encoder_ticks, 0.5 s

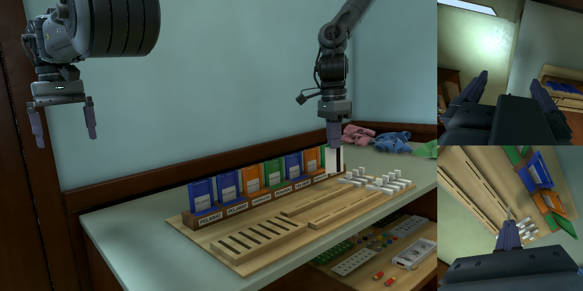R joints 63 59 -121 99 -38 -21 -120, 311 -360 150, 0 0 -100, 90 -43 0, 1. L joints 16 1 3 83 2 -100 -5, 526 277 259, 0 0 -100, 0 -100 0, 94. Torso joints 692. Base. Camera -225 380 349, 82 -54 -20, -56 -82 -9
2769,2718,675,3176,1621,1812,678,1,2234,2062,2079,2995,2076,915,1986,94,692,0,0,2048

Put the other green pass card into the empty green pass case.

2759,2777,802,3137,1522,1868,1283,0,2234,2062,2079,2995,2076,915,1987,94,692,0,0,2048
